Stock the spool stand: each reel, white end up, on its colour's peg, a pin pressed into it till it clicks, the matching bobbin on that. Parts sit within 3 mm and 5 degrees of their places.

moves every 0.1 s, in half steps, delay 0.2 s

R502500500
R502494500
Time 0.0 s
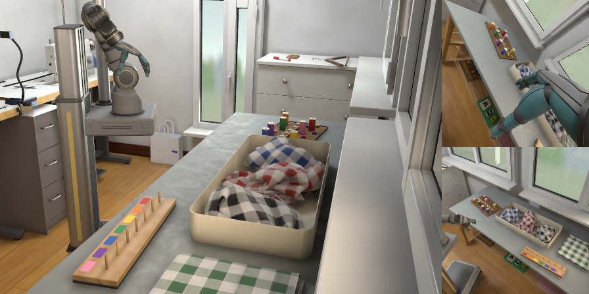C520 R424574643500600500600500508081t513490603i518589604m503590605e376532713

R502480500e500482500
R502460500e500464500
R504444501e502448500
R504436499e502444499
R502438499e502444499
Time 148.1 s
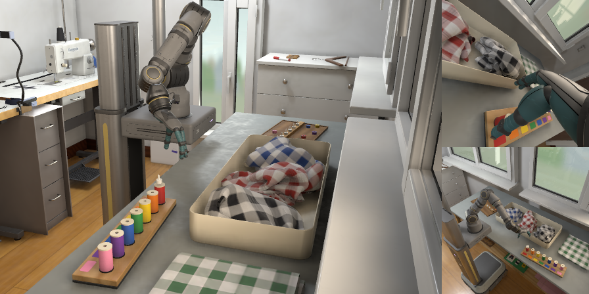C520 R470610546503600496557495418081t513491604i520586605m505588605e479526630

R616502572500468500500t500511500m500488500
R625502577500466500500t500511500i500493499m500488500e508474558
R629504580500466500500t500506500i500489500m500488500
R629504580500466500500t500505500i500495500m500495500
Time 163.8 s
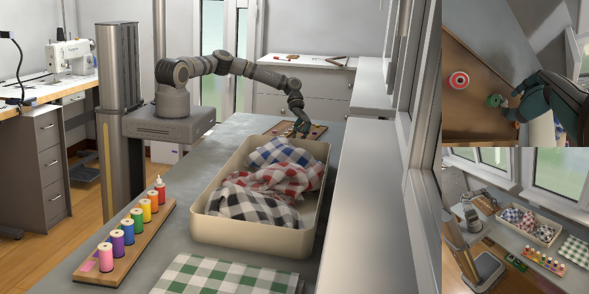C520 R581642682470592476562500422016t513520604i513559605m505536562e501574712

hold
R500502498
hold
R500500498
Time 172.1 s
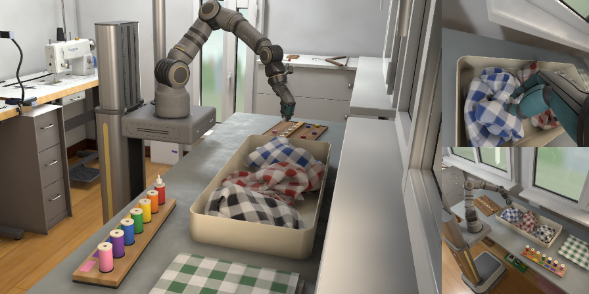C520 R555605618503595530542526413004t513528604i513551605m506538553e492524680

R431500396512510478500
R429500398510510478500
R426500399508510477500
R424500401508510477500
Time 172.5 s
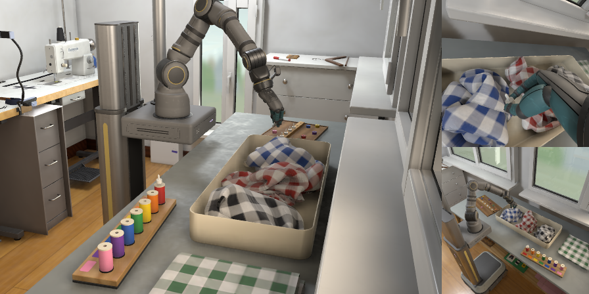C520 R544605601517592536541527413004t513528604i513551605m506538553e488519666

R421500402506510475500
R421502404504512474500e494508435
R418502407502512474500e498514435
R416502409500512475500e501518436
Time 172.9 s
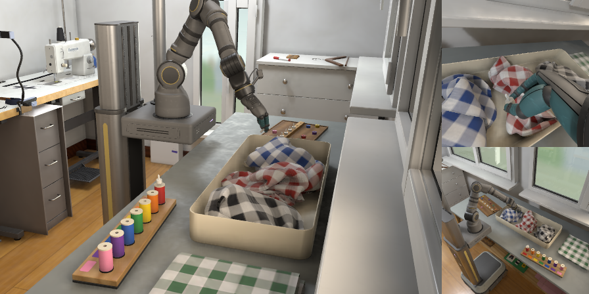C520 R532605585531587539539525412004t513528604i513551605m506538553e485519654

R411502412500514475500t503515495
R410502414498516475500
R407502417499516473500
R406502421499518473500
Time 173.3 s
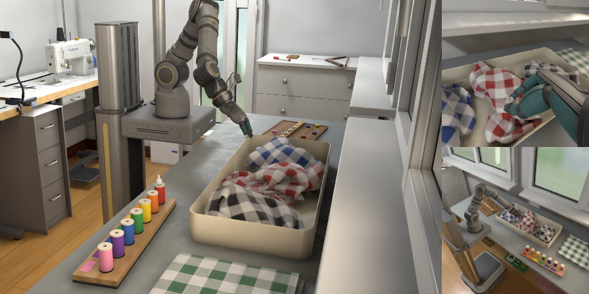C520 R519605571546581536536520409004t513528604i513550605m506538553e485522643

R406502423497518472500
R405502425496520474500
R403502424494522474500
R403502426494522474500
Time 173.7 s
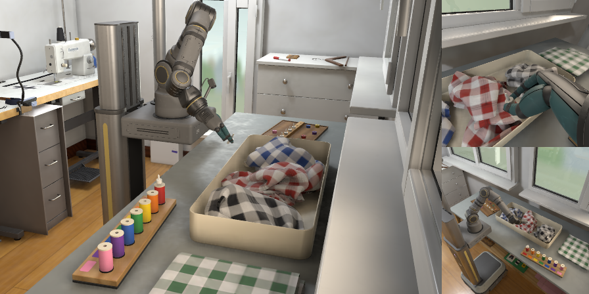C520 R504605557561573530529514405004t514528604i513550605m506538553e483526631

R402502428494524474500e467544432
R402502428494524476500
R402502428494526476500
R404504429492528475500
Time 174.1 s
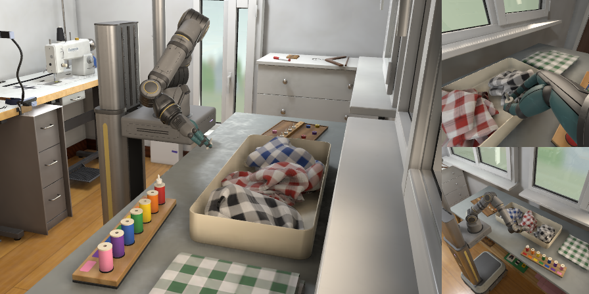C520 R488605545574564519518508402004t514528604i513550605m506538553e477533620

R404506429492530473500t501516495
R406512429494530476500
R408524432494530476500
R411538435496530476500
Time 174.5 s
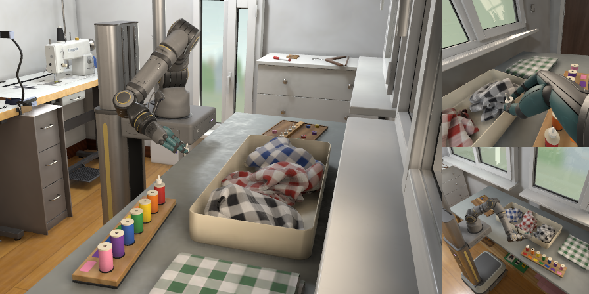C520 R473606533585553504503502400004t514528605i513550605m506538553e469541611

R421560443496532476500
R435578453495532478500
R456584468496524484500
R476580482498514491500e479568476
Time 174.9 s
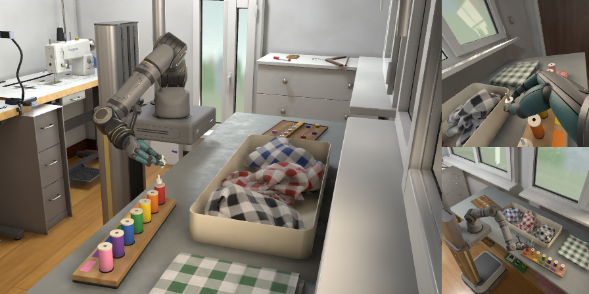C520 R459614522590541488487501401004t514528605i513550605m506538553e459552604

R490554491
hold
R500508500
Rt500515494
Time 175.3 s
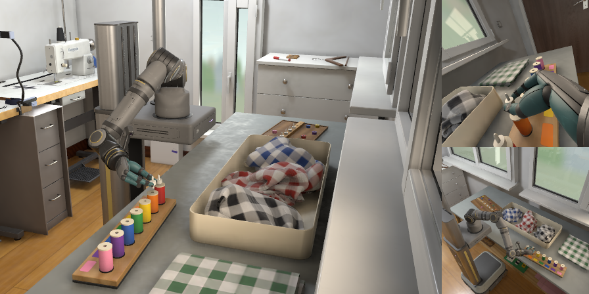C520 R456624519591537482481500402004t514528605i513550605m506538553e456560601

hold
hold
hold
hold
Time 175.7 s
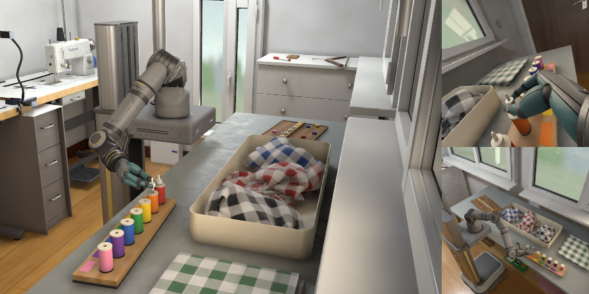C520 R456624519591538482481500402004t512528604i513550605m506538553e456561601

R504498501
hold
hold
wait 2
R500502502
